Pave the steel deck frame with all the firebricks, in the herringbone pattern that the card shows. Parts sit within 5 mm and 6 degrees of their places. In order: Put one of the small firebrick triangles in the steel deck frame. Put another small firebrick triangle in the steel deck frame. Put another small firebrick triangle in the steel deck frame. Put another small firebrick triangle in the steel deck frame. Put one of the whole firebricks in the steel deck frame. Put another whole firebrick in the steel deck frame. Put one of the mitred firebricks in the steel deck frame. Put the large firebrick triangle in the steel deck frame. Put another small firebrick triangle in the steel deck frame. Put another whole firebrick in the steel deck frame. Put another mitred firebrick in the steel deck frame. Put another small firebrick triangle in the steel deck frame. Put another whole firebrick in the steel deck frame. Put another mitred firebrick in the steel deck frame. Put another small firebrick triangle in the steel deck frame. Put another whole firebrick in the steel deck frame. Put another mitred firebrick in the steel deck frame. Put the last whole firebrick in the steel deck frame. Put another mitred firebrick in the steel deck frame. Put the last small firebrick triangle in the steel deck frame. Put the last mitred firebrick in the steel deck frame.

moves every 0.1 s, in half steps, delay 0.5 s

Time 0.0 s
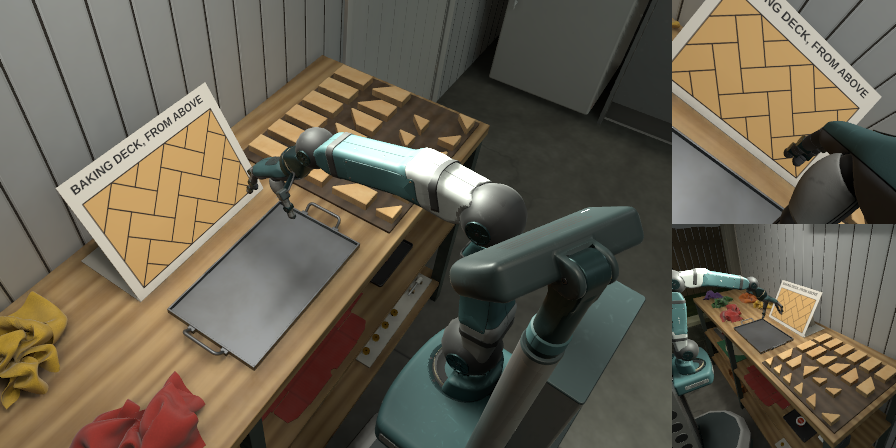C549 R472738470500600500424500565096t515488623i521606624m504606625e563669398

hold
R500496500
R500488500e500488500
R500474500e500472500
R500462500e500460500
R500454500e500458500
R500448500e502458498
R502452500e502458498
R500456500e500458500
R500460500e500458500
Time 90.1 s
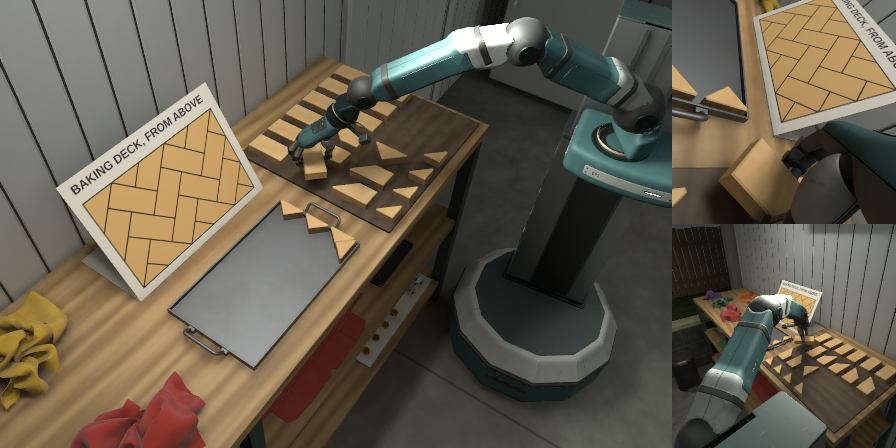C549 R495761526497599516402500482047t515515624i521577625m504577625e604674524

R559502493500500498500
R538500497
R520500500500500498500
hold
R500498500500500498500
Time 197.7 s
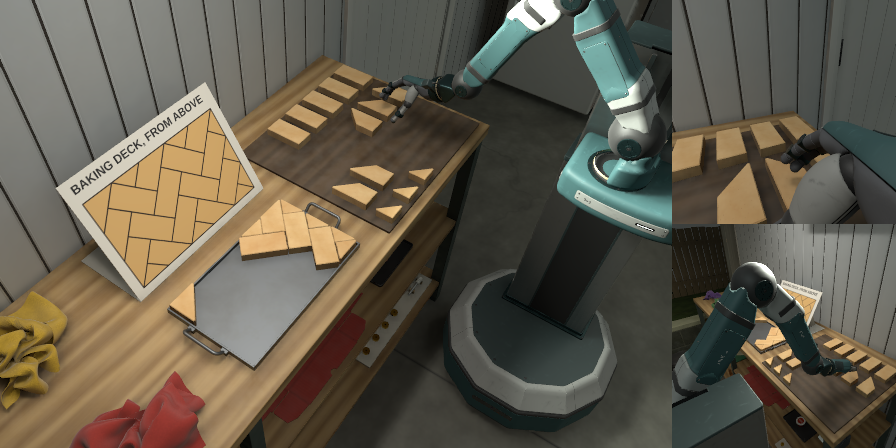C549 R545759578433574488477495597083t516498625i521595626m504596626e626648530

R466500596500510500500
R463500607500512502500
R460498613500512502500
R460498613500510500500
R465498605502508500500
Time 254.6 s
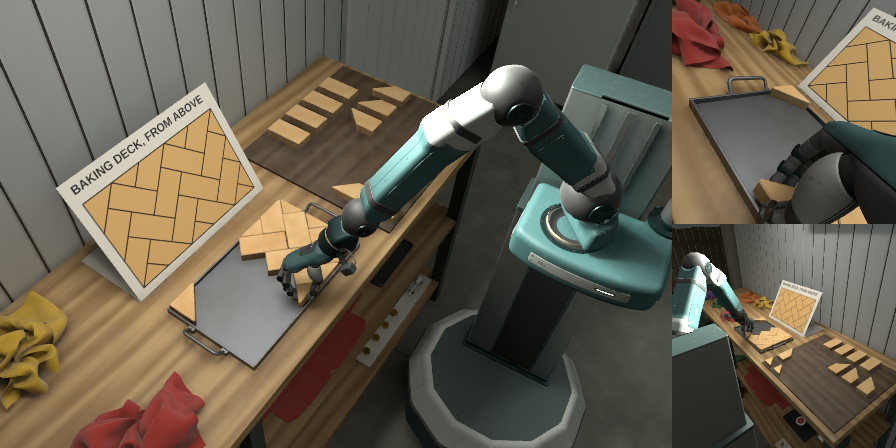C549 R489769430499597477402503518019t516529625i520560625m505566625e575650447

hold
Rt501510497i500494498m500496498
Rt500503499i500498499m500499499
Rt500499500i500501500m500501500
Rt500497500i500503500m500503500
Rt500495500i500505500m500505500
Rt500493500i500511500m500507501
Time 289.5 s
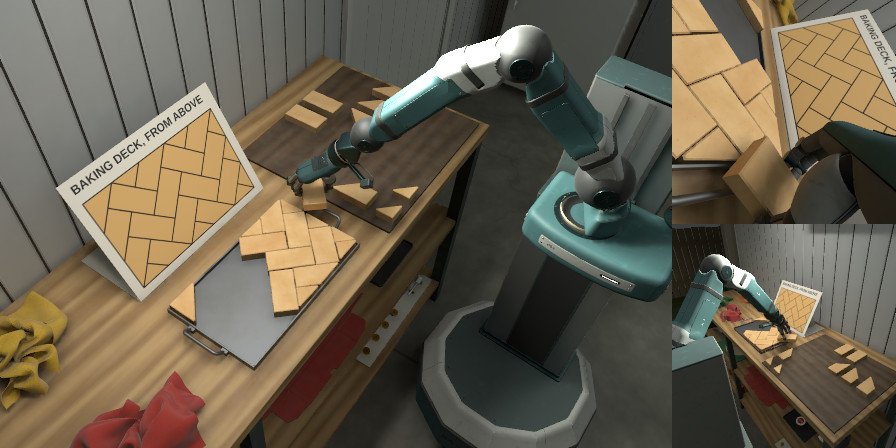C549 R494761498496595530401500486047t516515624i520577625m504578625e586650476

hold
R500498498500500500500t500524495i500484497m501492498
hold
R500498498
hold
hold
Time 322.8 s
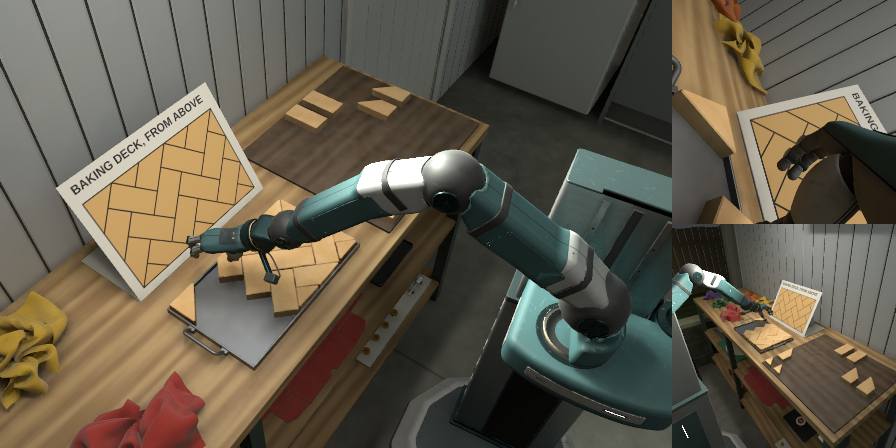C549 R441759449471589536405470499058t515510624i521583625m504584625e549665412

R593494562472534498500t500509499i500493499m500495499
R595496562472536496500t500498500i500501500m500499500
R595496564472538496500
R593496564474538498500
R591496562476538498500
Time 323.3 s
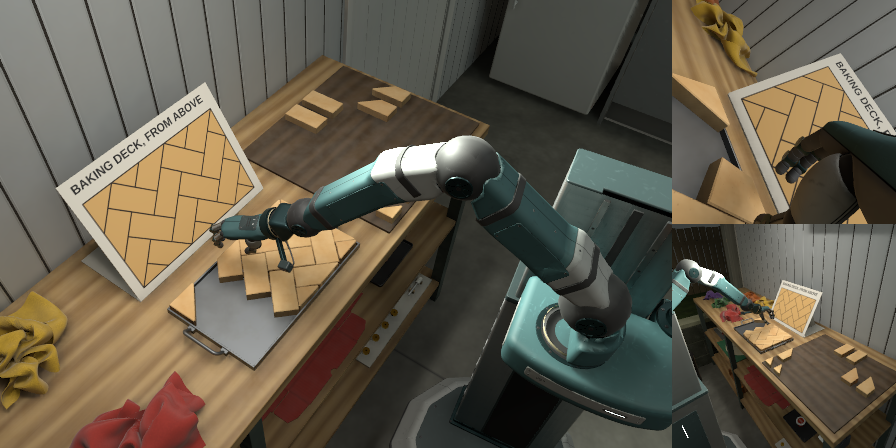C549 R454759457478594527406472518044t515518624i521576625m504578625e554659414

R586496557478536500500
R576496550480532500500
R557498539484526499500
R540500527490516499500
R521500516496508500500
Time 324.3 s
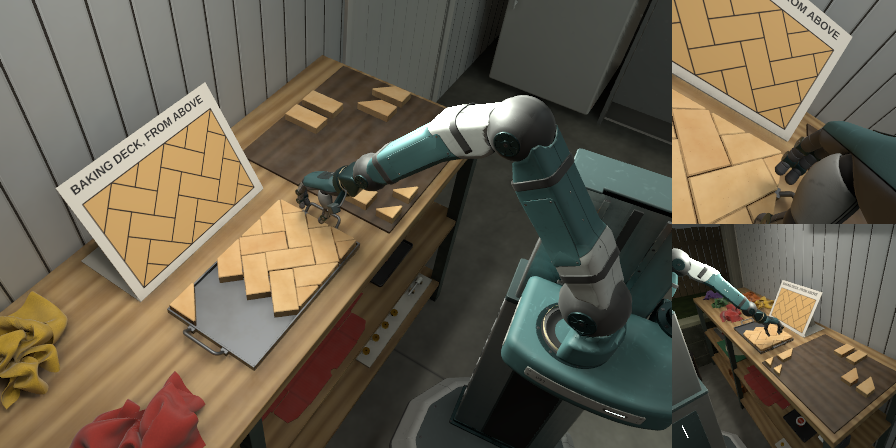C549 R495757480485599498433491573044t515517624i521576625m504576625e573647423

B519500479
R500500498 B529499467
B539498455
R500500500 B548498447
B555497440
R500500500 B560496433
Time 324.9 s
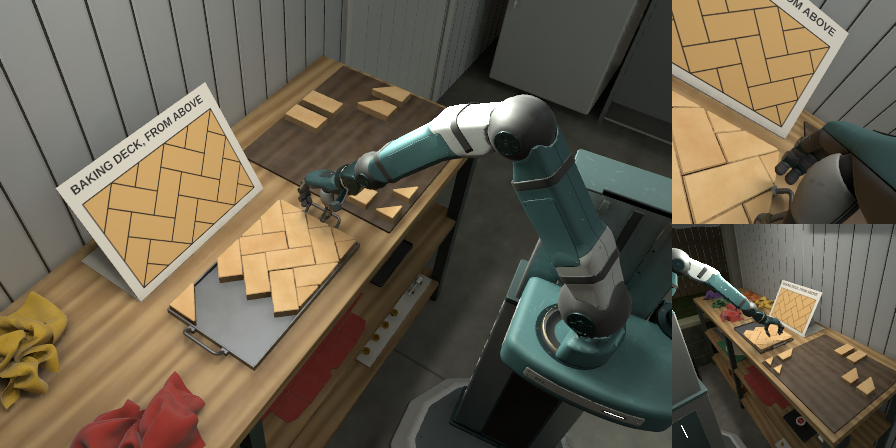C549 R495757481485599498434491574044t515517624i521576625m504576625e573647422

B564496428
B567496427
R500500502 B569495423
B569495423
B566495427
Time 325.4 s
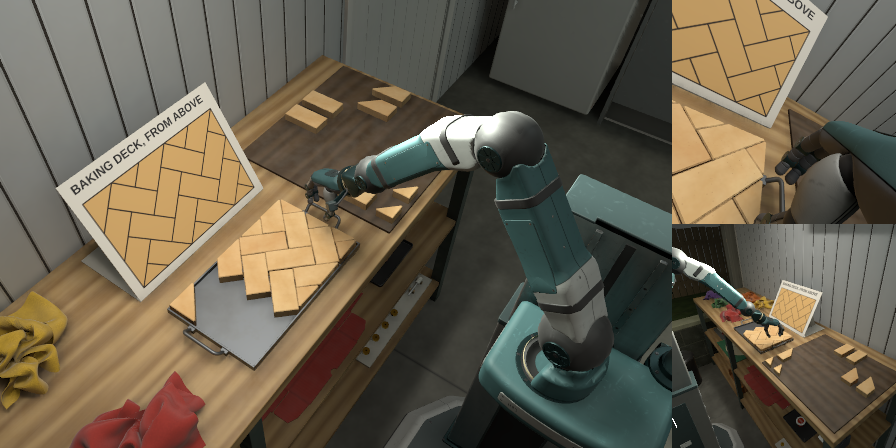C549 R499757483485599501448491585044t515517624i521576625m504576625e565647412

B562496432
B557496438
R500500500 B551497445
B543498454
B534498463
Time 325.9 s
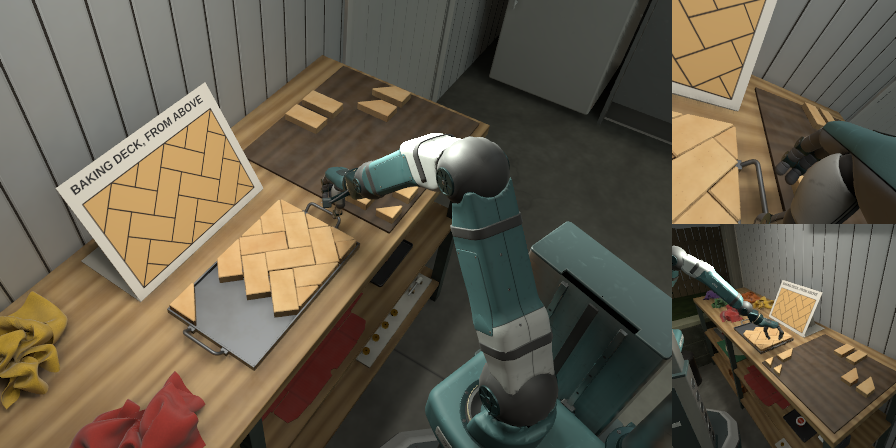C549 R506757485486599505473491596044t515517624i521576625m504576625e549647398

B524499473
R502500500 B514499485
R498500500 B505499492
R500500500 B500499483
R502500500 B499499466
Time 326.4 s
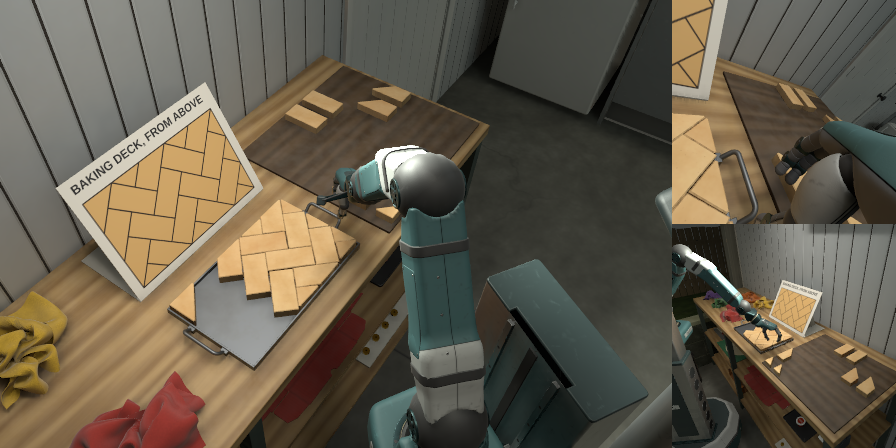C549 R510757485488599508495491600044t515517624i521576625m504576625e534647390

R502500500 B500499448
R500500500 B500499440
B500499441
R502500500 B499499450
B499499466
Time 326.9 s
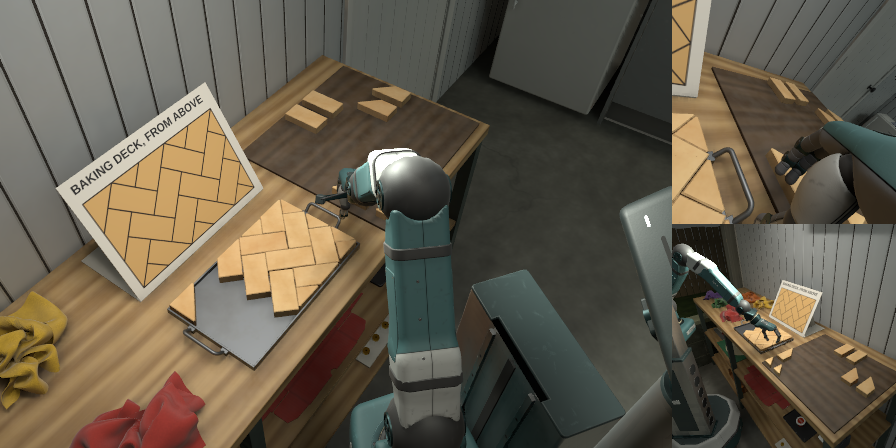C549 R513757485488599509502491600044t515517624i521576625m504576625e530647389

R500500500 B500499484
R498500500
hold
hold
hold
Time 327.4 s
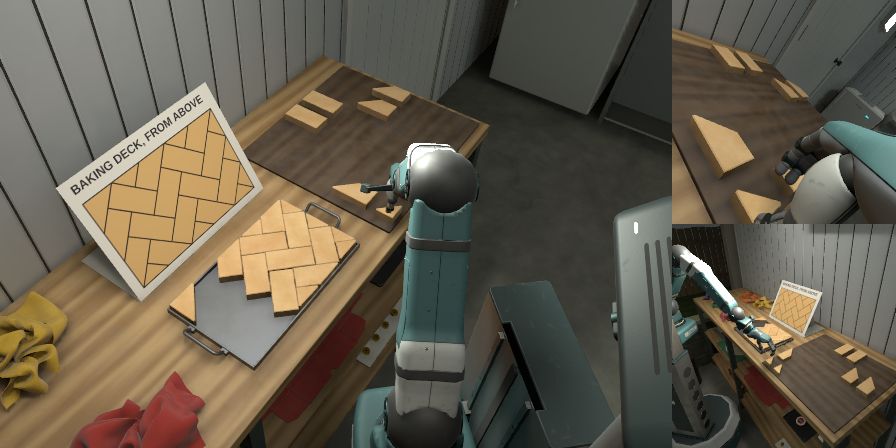C549 R542757490490599511522491597044t515517624i521576625m504576625e540647393

hold
R488508503500498500500 B500500500
R477518506
R473528508500496502500
R475534508
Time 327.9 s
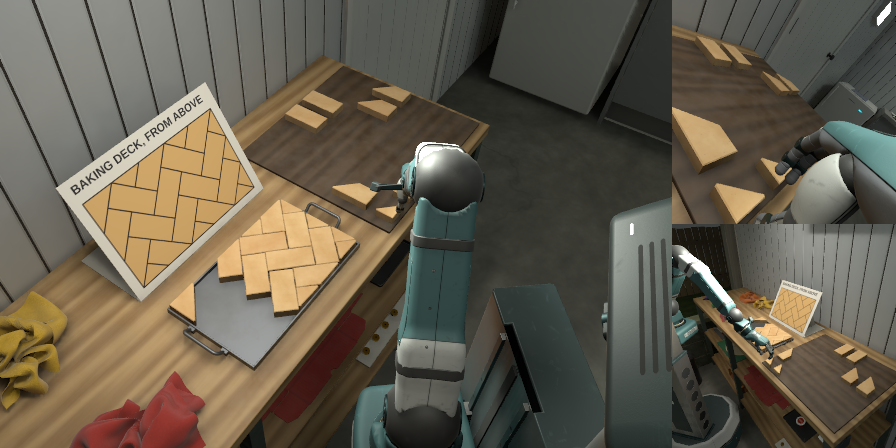C549 R546757490490599511524491597044t515517624i521576625m504576625e541647393

R484534505500498500500
R494534501
R498532500
R500528500
R498516498
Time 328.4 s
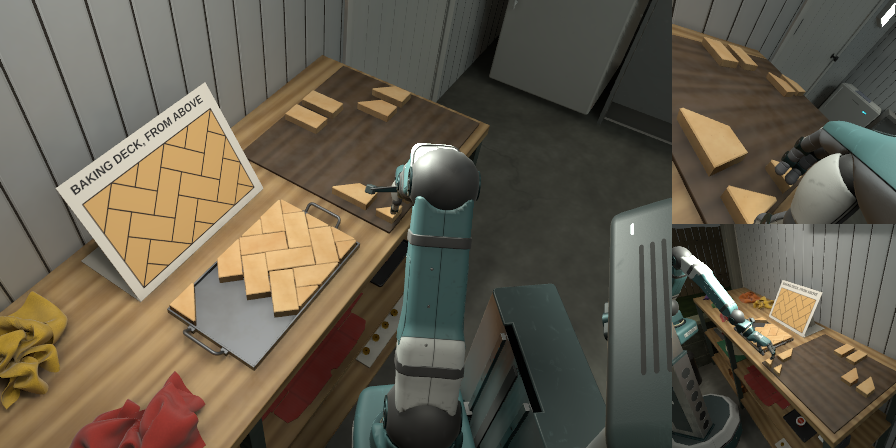C549 R542761491489599511523492597044t515517624i521576625m504576625e540649395

R500506498
R500500500
hold
hold
hold
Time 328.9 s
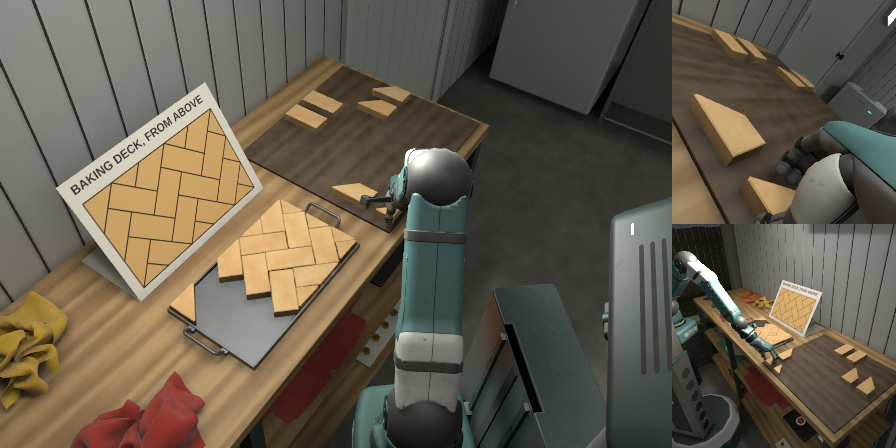C549 R540770492489599511522492597044t515517624i521576625m504576625e540654400

Rt500505500i500495500m500495500
hold
Ri500495500m500495500
Rt500503500i500495500m500495500
Rt500498500i500495500m500495500
Ri500495500m500500499
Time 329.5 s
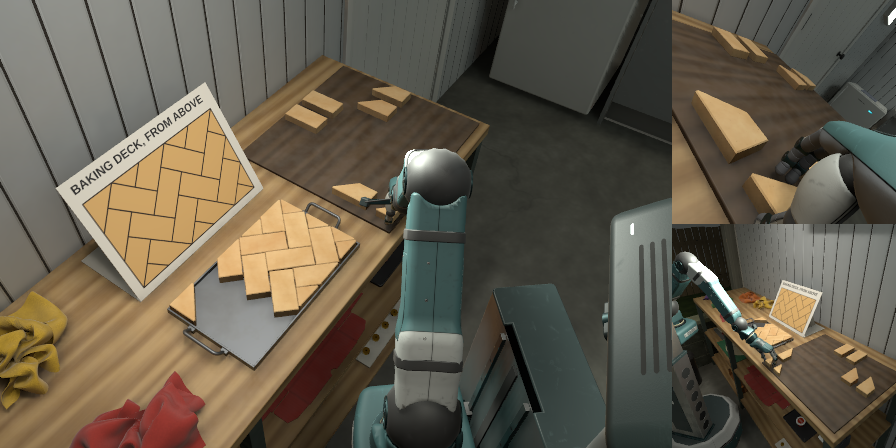C549 R540770492489599511522492597044t515517624i521576625m504576625e540654401

Ri500495500
Ri500495500m500502500
Ri500495500
Ri500495500
Rt500501500i500499500
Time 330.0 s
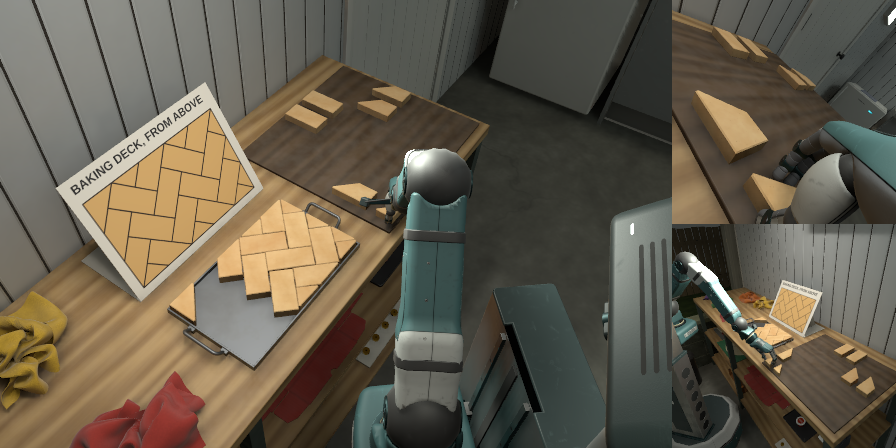C549 R540770492489599511522492597033t515520624i521567625m504569626e540654401

Rt500506500i500498499m500498500
Rt500507499i500497498m500498499
hold
R500496500t500505499i499495499m500498499
R500488500t500506499m500497499
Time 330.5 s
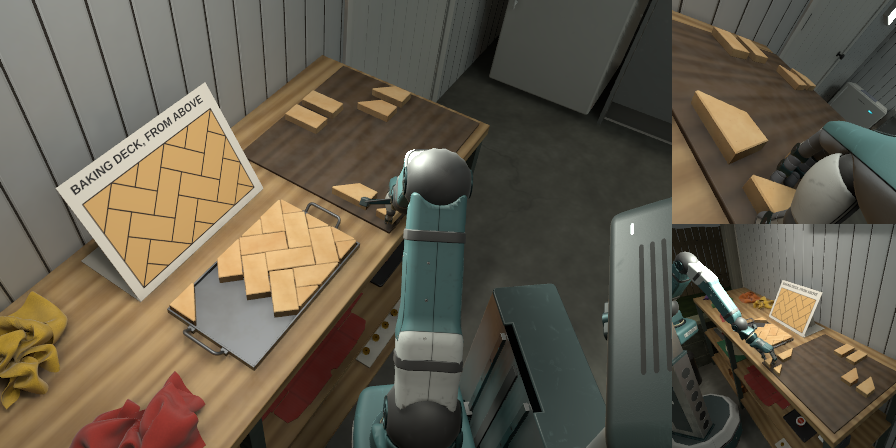C549 R540770492489599511522492597032t515519624i521561626m504571626e540654401

R500476500t501508499i499494499
R500462500t501509499i500494498m500497500
R500456498500500500500i500493498
R500454500t501510499m500497500
R500466500t501512498i500492498m500496499
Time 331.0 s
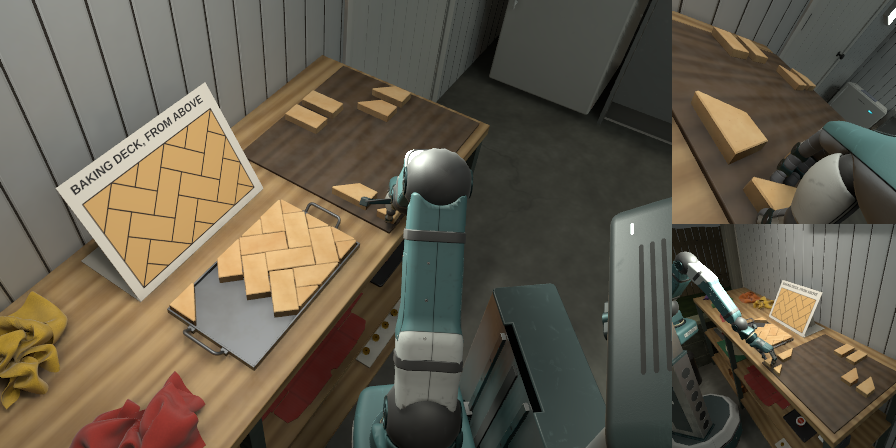C549 R540770492489599511522492597028t515522624i521561625m504570625e540654401

Rt501513497i500491497
hold
Rt501514497i499490497m500494499
hold
R492498495500498500500
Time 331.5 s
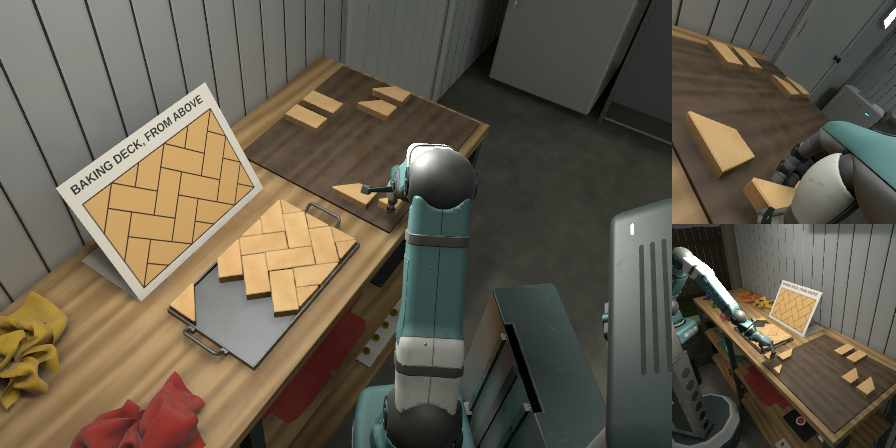C549 R541760492489599511522491597027t515523624i521560625m504568625e540649396

R481498490500496500500
R463500483500494500500
R446500475500490500500
R427500466500486500500
R409500458500482500500
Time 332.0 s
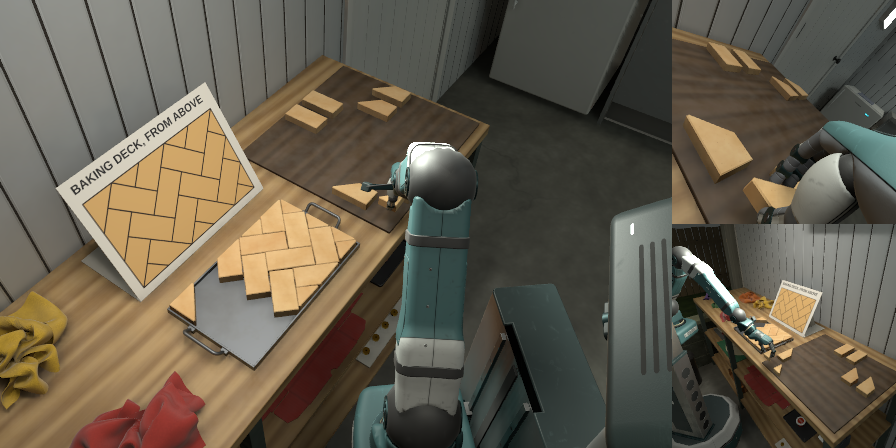C549 R540759492489599511521491597025t515523624i521559626m504567626e540648395

R396500451500480500500
R388500451500478500500
R384500448500476502500
R384500448500476502500
R384500446500476502500
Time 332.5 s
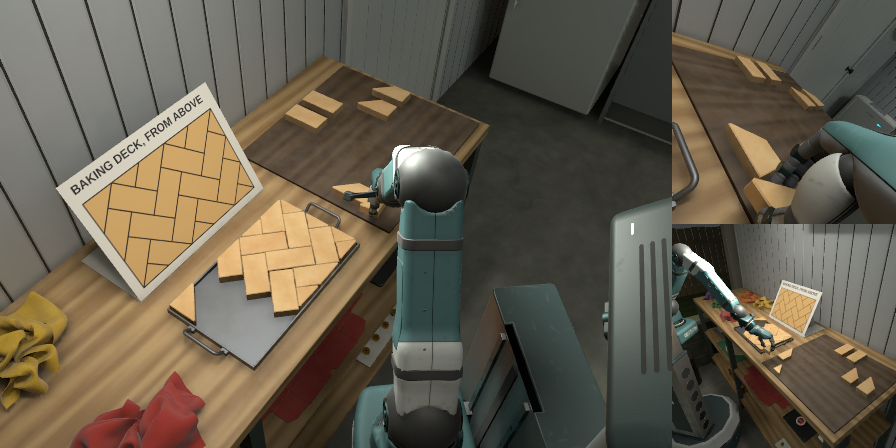C549 R527759486488599510512491599025t515523624i521559626m504567626e535646392

R384500446500474502500
R382500446500474500500
R380500448502474502500
R382500446502474502500
R382500446500474502500
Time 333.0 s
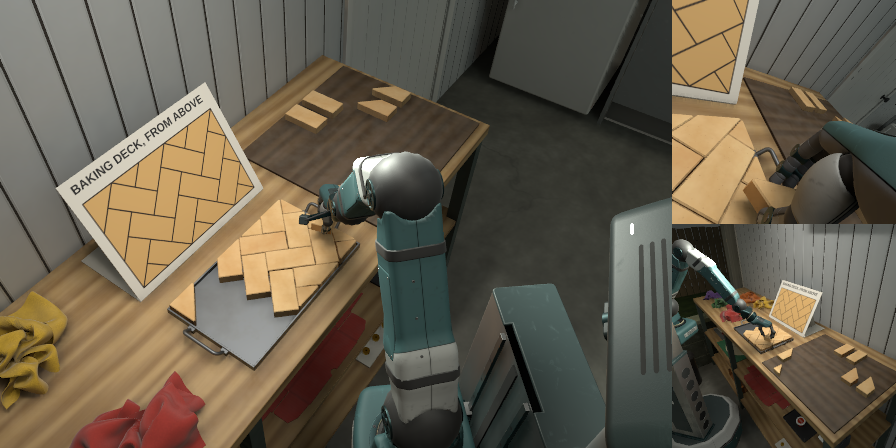C549 R498759473486599508491491599025t515523624i521559626m504567626e526642386

R382500446500474502500
R386500448500476502500
R398502451500478502500
R413500459500482502500
R430500468500486502500
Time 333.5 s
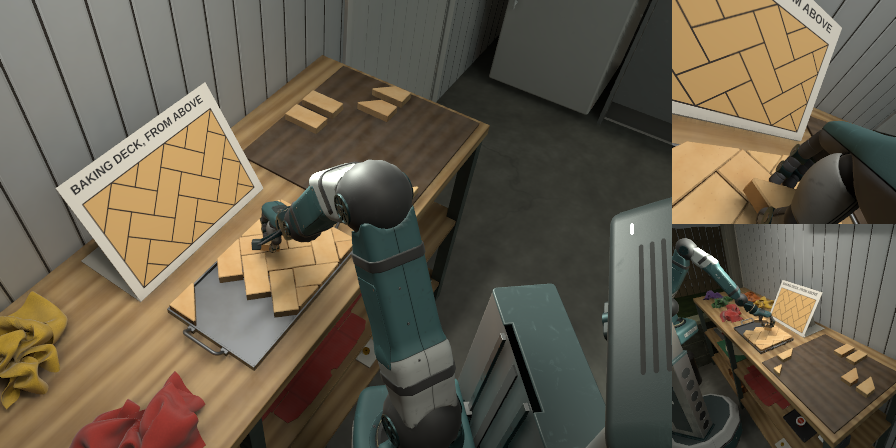C549 R468759459484599506468490594025t515523624i521559626m504567626e515642382

R450500476500490502500
R469500483
R487498493500498500500
hold
hold
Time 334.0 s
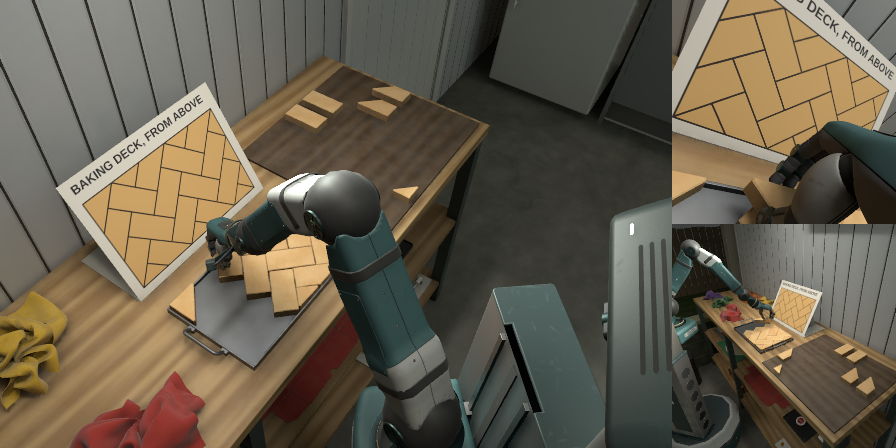C549 R442759448483598503450489586025t515523624i521559626m504567626e505644379

R498512500496502500500
R496524502492502497500
R498532502
R500532500
R502530500500500500500
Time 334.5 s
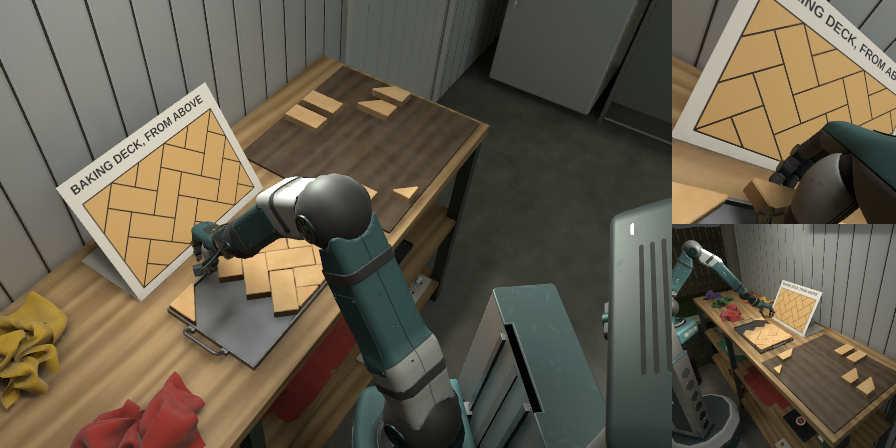C549 R437760445483598502447489584025t515523624i521559626m504567626e502645378

R500526500
R500522500
R500516500
hold
hold
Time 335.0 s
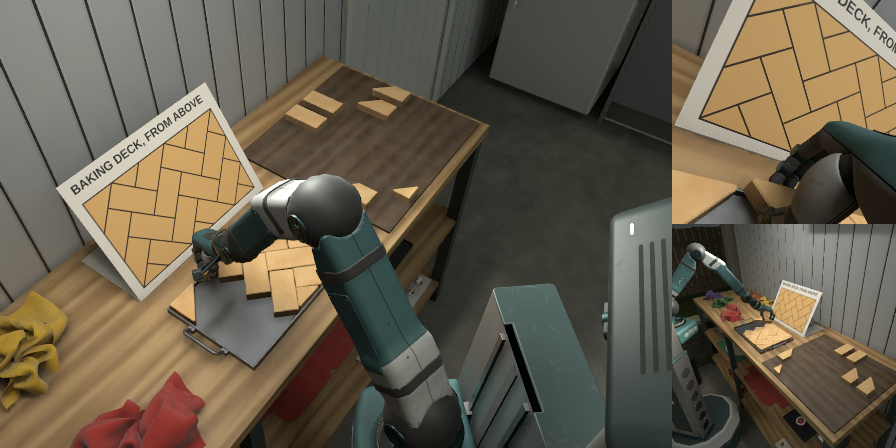C549 R436767445484599499448493585025t515523624i521559626m504567626e500648381

hold
Rt501508499i500496499m500498499
Rt501500500i500499500m500499500
Rt500498500i500502500m500502500
Rt500496500i500504500m500504500
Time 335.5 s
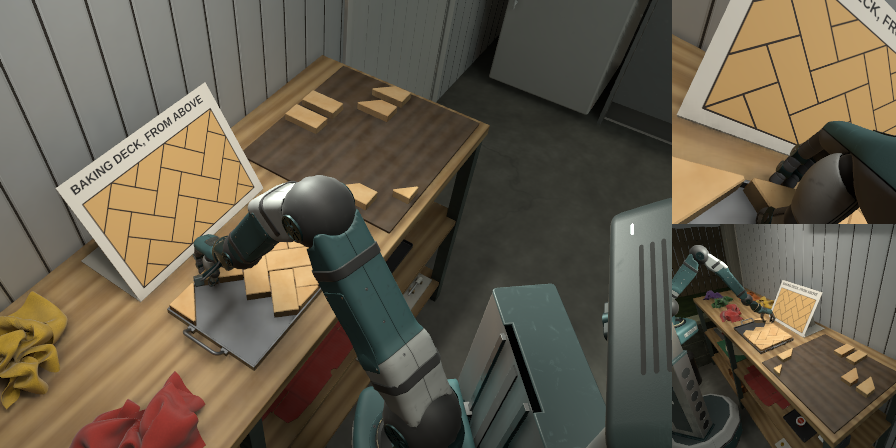C549 R436771445484599499448493585025t515523624i521559626m504567626e498651383

Rt499492500i500514500m500510500
Rt500495500i500515500m500507500
Rt500500499i500510500
Rt500503500
Rm500499500
hold
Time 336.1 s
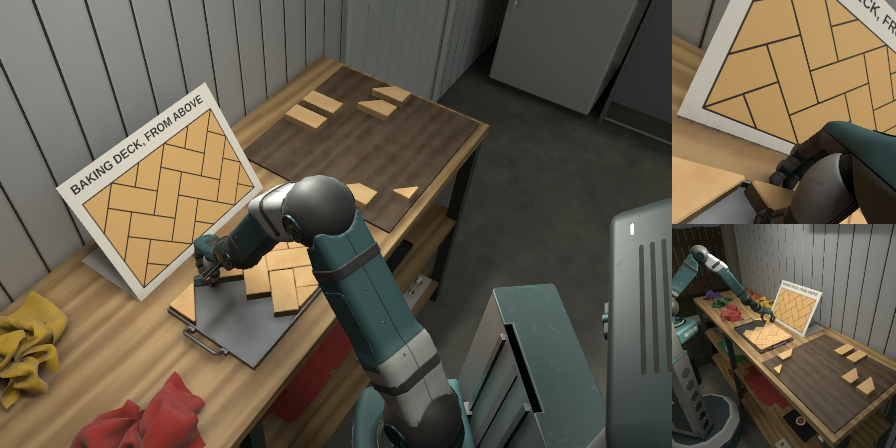C549 R436771445484599499448493585030t516520625i521561626m504569626e498651383

R500494500
R500482500
R506468502
R515460509500504500500
R525464516500506500500
R532472523500508500500
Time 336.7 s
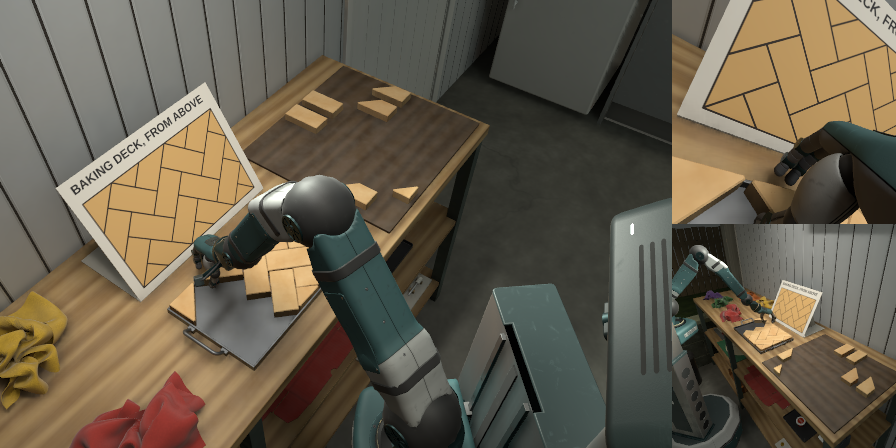C549 R436771445484599499448493585042t515518625i522575626m504575626e498651383

R529484518500506500500
R515494509
hold
hold
R502500500
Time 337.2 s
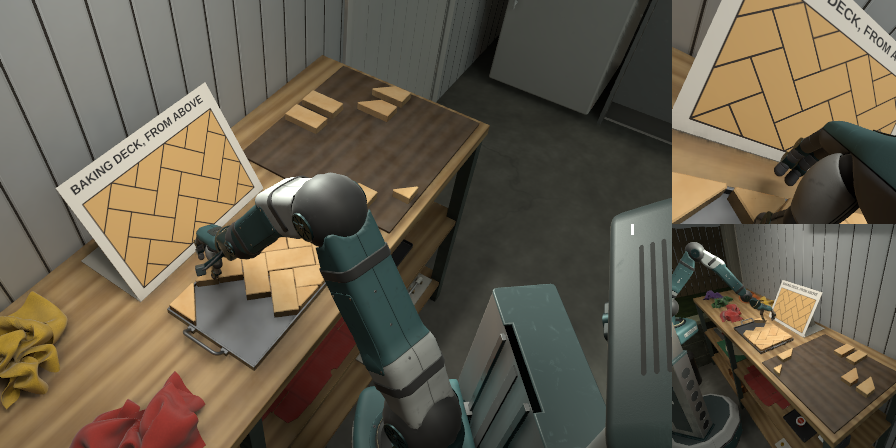C549 R439763447484599499450493586042t515518625i522575626m504575626e502647381

R490504495500498500500t500496500i500505500m500505500
R471510488500492498500
R459520481500490498500
R457530480502490498500
R467536485502492500500
R485540493
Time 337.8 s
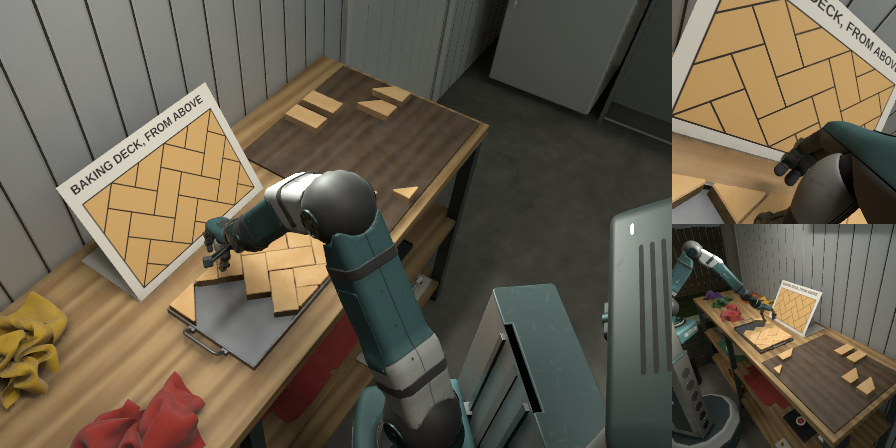C549 R443761449484599500453493588042t515518625i522575626m504575626e504645380

R494532501
R499516510
R499502510
hold
R500492500500500500500
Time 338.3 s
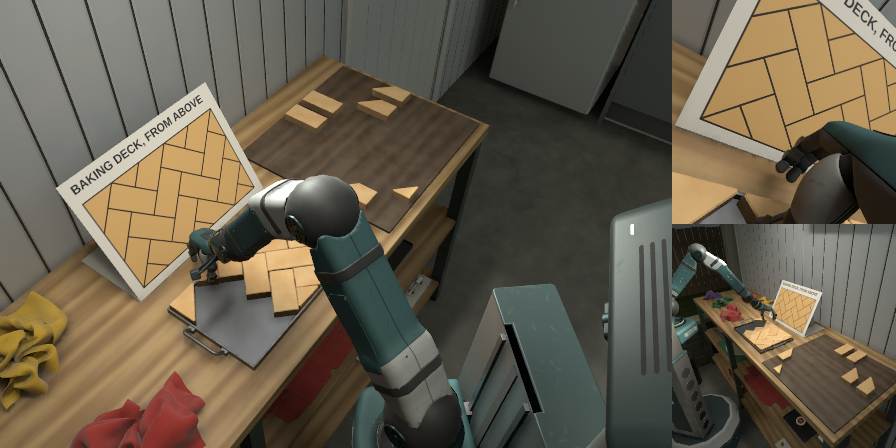C549 R434767446485599499446493584050t515515625i522579626m504580626e498650382

R500478498
R508466501500502500500
R519460510500504500500
R527464518500506500500
R530474523500508500500
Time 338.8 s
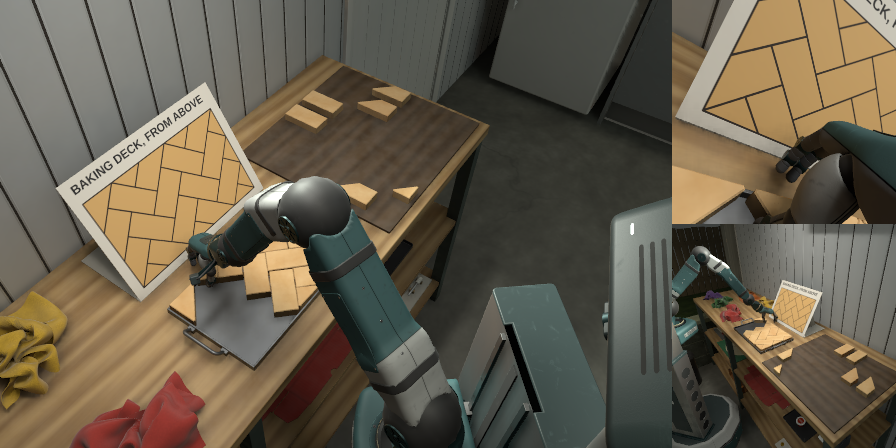C549 R434771447485599499446492584051t515514625i522580626m504580626e496653384

R527486518500506500500
hold
R504498502
hold
hold
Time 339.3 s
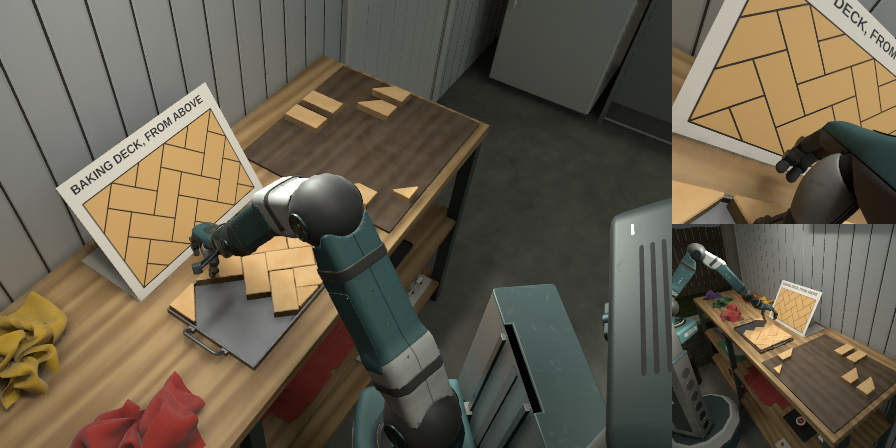C549 R437763449485599500448492585051t515514625i522580626m504580626e501648382

hold
hold
R502500502
hold
hold
hold
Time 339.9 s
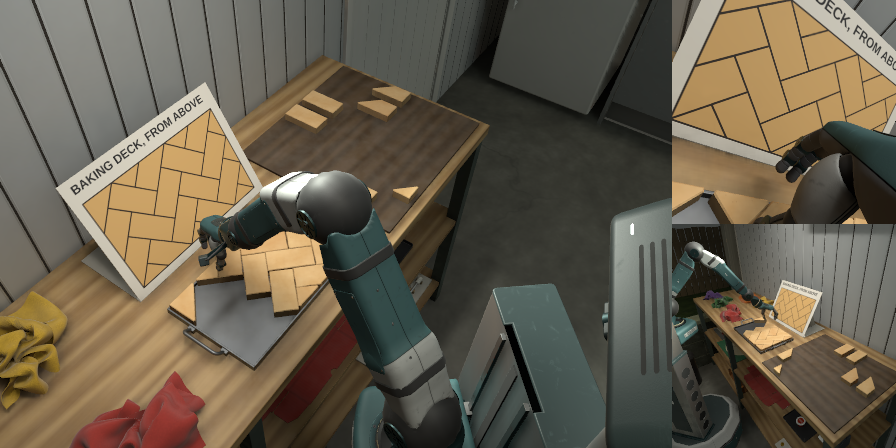C549 R440761451485599500450492586051t515514625i522580626m504580626e503647381

R515500507498506502500t500489500i500511500m500511500
R537500517498514506500t500486500i500514500m500514500
R564498529499524510500
R585496541499532514500
R600498548499538516500
R612498553499542518500
R616498556499542518500
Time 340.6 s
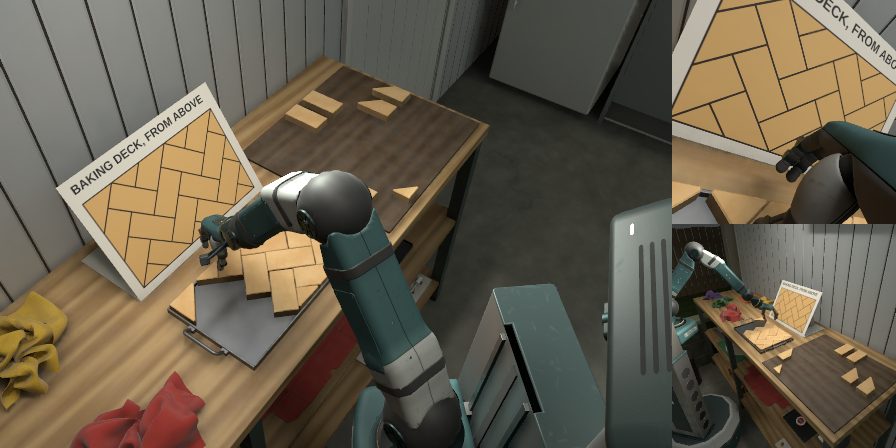C549 R442761452485599500452492587055t515512625i522582626m504582626e503647382

R618498556501542518500
R620498556501544518500
R622498556501544518500
R622498556502542518500
R622500554504542518500
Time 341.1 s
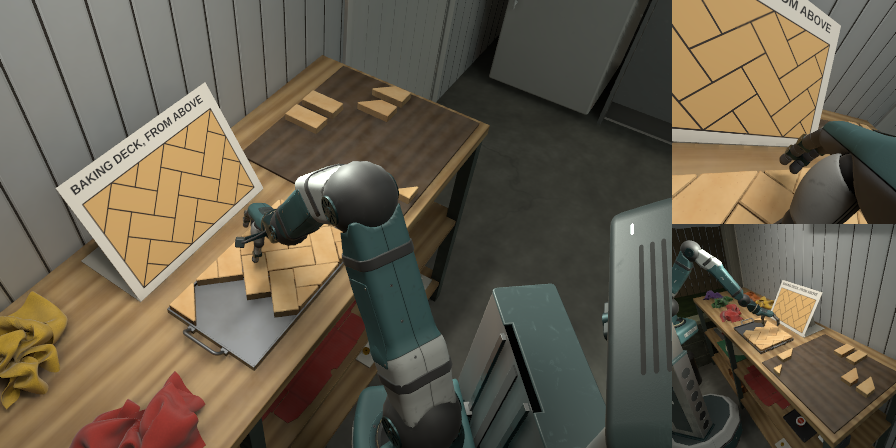C549 R464761462472596505482489598078t515500625i522593626m504594626e512645384

R622500554504542520500
R624498556506540521500
R624498556506540519500
R620498554506538519500
R614500550508534519500
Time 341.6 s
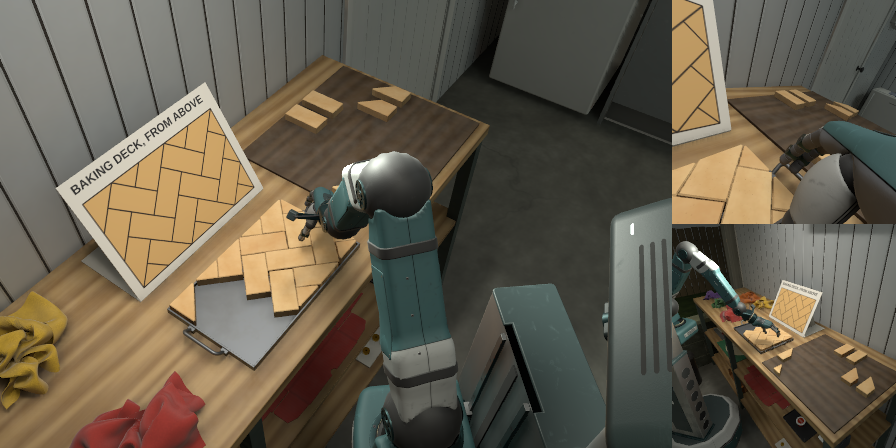C549 R494760477460590519522489597079t515500625i522593626m504594626e524645389

R603500545509530515500
R579500535507522513500
R554500523505516508500
R529498512
hold
